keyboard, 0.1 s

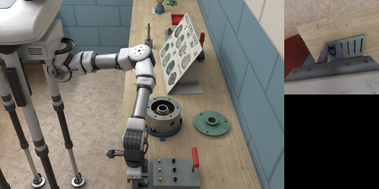R -25 934 642, 1 100 0, 2 0 100, 24. Base. Camera 957, 0 63 78, 100 0 0

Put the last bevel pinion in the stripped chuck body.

> d4 r12 w11 e3 x14
